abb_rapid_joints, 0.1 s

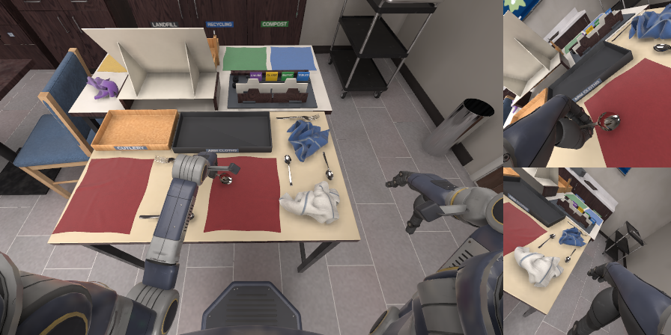R joints 98 16 -50 131 41 -108 -22, 319 -358 222, 0 0 -100, 100 0 0, 96, tips 15 -12 123, 21 106 124, 4 106 125, -13 107 122, -28 104 102. L joints -11 9 -2 96 -8 -69 13, 500 131 66, 0 0 -100, -100 -1 0, 0, tips 14 -45 123, 21 -53 125, 4 -51 124, -12 -47 122, -28 -50 109. Torso joints 707. Base. Head 0 56. Camera 103 -1 706, 56 0 -83, 0 -100 0
T_ROB_R: MoveAbsJ [98.3,16.5,-49.7,131.4,40.7,-107.5,-22.0], vmax, fine, tool0;
T_ROB_R: g_MoveTo 96.0;
T_ROB_R: Set_thumb [14.9,-12.0,123.1];
T_ROB_R: Set_index [21.1,105.6,124.2];
T_ROB_R: Set_middle [3.9,106.3,125.3];
T_ROB_R: Set_ring [-12.5,106.7,121.6];
T_ROB_R: Set_little [-28.2,104.3,102.2];
T_ROB_L: MoveAbsJ [-10.6,8.9,-1.5,95.9,-7.9,-68.6,13.1], vmax, fine, tool0;
T_ROB_L: g_MoveTo 0.0;
T_ROB_L: Set_thumb [14.4,-44.7,122.8];
T_ROB_L: Set_index [20.6,-52.5,125.2];
T_ROB_L: Set_middle [3.5,-50.7,124.1];
T_ROB_L: Set_ring [-12.4,-47.3,121.9];
T_ROB_L: Set_little [-27.6,-49.5,109.4];
Set_torso [707.0];
Set_base [0.0,0.0,0.0];
Set_head [0.0,56.1];

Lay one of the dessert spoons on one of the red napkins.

T_ROB_L: MoveAbsJ [-14.6,11.2,-4.1,93.3,-11.4,-69.3,20.0], vmax, fine, tool0;
T_ROB_L: Set_thumb [16.0,-54.0,118.8];
T_ROB_L: Set_index [20.0,-44.8,122.1];
T_ROB_L: Set_middle [3.8,-48.7,123.0];
T_ROB_L: Set_ring [-12.4,-47.2,121.9];
T_ROB_L: Set_little [-27.5,-49.5,109.4];
Set_base [-0.2,0.2,0.0];
